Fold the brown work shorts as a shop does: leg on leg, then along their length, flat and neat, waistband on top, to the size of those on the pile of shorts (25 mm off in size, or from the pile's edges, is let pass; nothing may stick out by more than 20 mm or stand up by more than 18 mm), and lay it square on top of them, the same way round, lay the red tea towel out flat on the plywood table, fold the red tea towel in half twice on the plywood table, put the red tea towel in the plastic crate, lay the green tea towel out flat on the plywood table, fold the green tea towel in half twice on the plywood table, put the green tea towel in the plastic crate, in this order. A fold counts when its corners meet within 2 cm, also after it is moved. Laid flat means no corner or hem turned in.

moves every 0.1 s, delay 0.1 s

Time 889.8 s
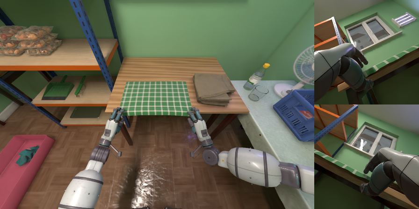C551 R555656347475534591491406532045t521527653i530581655m506604654e652597245 L443656347524534591491594467056t522474653i530396655m506398655e413646180 E500552

R500497502t500504500i500494500 L501497501t500497500
R500497501t500504500i500494500 L500497501
R500497501t500504500i500494500 L500497501t500497500
R499497501t500504500i500494500e501497503 L500497501t500497500
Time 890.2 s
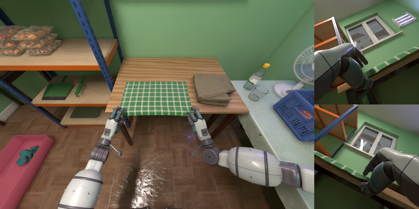C551 R555654348475534591491406532037t522532653i530574655m506604654e653596245 L443655347524534591491594467054t522471654i530396655m506398655e413645180 E500552

R499497501t500504500i500494500 L501497501
R500497501t500504500i500494500 L500498501t499497500
R500498501t500504500i500493500 L500497501
R500497501t500504500i500493499 L500497501t500497500
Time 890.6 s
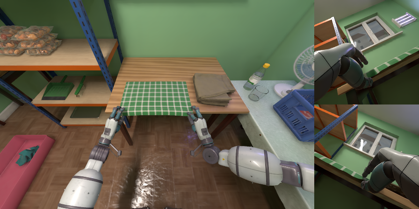C551 R555653349475534591491406532028t522537653i530567655m506604654e653596246 L444653348524534591491594467050t521467654i530396655m506398655e413645180 E500552

R499498501t500504500 L501497502t500497500
R500498501t500504500 Lt500497500
R500498501t499504500 L500498501
Rt499504500 Lt500498500
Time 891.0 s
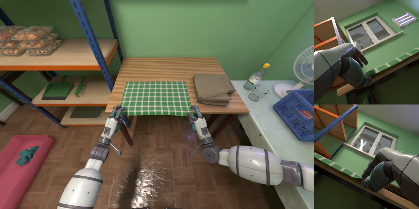C551 R555652349475534591491406532021t522541654i530561654m506604654e653595246 L444652348524534591491594467047t522464653i530396655m506398655e413646181 E500552

Rt500505500 Lt500498500
Rt500506499 Lt500497500
Rt500506499
Rt500506499 Lt500497500
Rt500502499 Lt500497500
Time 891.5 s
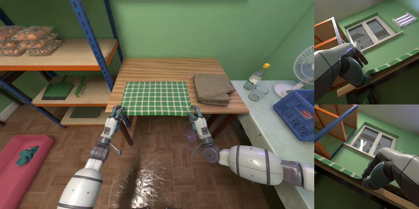C551 R555652349475534591491406532019t521545654i530563655m506604654e653595246 L444652348524534591491594467044t522461653i530396655m506398655e412646181 E500552

Rt502514495i499489496m500495499
Rt503527490i499480492m500490499 Lt500497500
Rt505536484i498474488m500488498
Rm500491499 Lt499497500
